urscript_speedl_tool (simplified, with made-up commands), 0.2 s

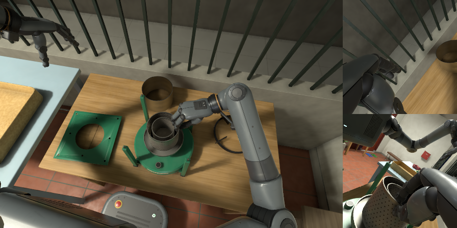R 37 578 274, -41 91 -11, -91 -41 -5, 0, tips 17 41 123, 24 56 124, 6 55 124, -14 43 56. L -364 415 467, 0 100 0, -51 0 -86, 96, tips 17 13 122, 29 -106 123, 6 -107 125, -18 -107 121. Base. Camera 1520, 1 87 49, 100 -1 0

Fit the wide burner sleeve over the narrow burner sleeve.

right: speedl(in_tool([-0.002, -0.007, 0.011, 0.00, 0.00, 0.00]), a=5)
right: rq_move(255)
right: set_thumb([0.000, 0.000, 0.000])
right: set_index([0.000, 0.000, 0.000])
right: set_middle([0.000, 0.000, 0.000])
right: set_ring([0.000, 0.000, 0.000])
left: speedl(in_tool([0.000, 0.000, 0.000, 0.00, 0.00, 0.00]), a=5)
left: rq_move(0)
left: set_thumb([0.000, 0.000, 0.000])
left: set_index([0.000, 0.000, 0.000])
left: set_middle([0.000, 0.000, 0.000])
left: set_ring([0.000, 0.000, 0.000])
set_base([0.000, 0.000, 0.00])
